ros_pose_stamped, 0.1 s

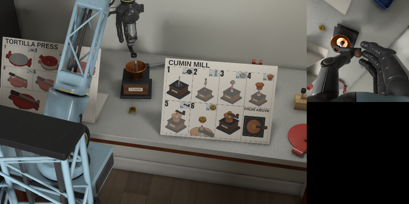R 758 48 220, 0 1 -100, 82 58 1, 20, tips 0 -21 176, 30 15 177, 0 22 179, -30 15 177. Camera -782 -582 1237, 73 25 -63, 32 -95 0
pose: {position: {x: 0.7581, y: 0.0484, z: 0.2196}, orientation: {x: 0.459, y: 0.888, z: 0.005, w: 0.000}}
gripper: {position: 0.0197}
thumb: {thumb_x: 0.0000, thumb_y: -0.0215, thumb_z: 0.1765}
index: {index_x: 0.0303, index_y: 0.0155, index_z: 0.1771}
middle: {middle_x: 0.0000, middle_y: 0.0215, middle_z: 0.1788}
ring: {ring_x: -0.0303, ring_y: 0.0147, ring_z: 0.1771}

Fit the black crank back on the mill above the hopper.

pose: {position: {x: 0.7585, y: 0.0436, z: 0.2074}, orientation: {x: 0.454, y: 0.891, z: 0.003, w: 0.000}}
gripper: {position: 0.0050}
thumb: {thumb_x: 0.0000, thumb_y: -0.0190, thumb_z: 0.1749}
index: {index_x: 0.0303, index_y: 0.0175, index_z: 0.1781}
middle: {middle_x: 0.0000, middle_y: 0.0157, middle_z: 0.1769}
ring: {ring_x: -0.0303, ring_y: 0.0167, ring_z: 0.1781}
